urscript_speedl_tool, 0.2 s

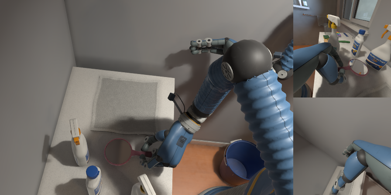R 316 879 768, -94 21 -27, -27 4 96, 154, tips 26 -17 196, 37 167 199, 7 168 200, -22 168 194. L 83 1085 427, -61 79 8, 13 0 99, 3, tips 30 -52 177, 33 -91 179, 11 -71 102, -18 -68 90. Camera 1143, 8 84 54, 100 -9 0

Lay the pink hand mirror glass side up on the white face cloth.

speedl(in_tool([-0.001, 0.001, -0.001, 0.00, 0.00, 0.00]), a=5) # right
rq_move(0) # right
set_thumb([0.000, 0.000, 0.000]) # right
set_index([0.000, 0.000, 0.000]) # right
set_middle([0.000, 0.000, 0.000]) # right
set_ring([0.000, 0.000, 0.000]) # right
speedl(in_tool([0.001, 0.007, -0.003, 0.00, 0.00, 0.00]), a=5) # left
rq_move(255) # left
set_thumb([0.001, -0.015, -0.005]) # left
set_index([0.002, 0.015, -0.005]) # left
set_middle([0.000, 0.000, 0.000]) # left
set_ring([0.000, 0.000, 0.000]) # left
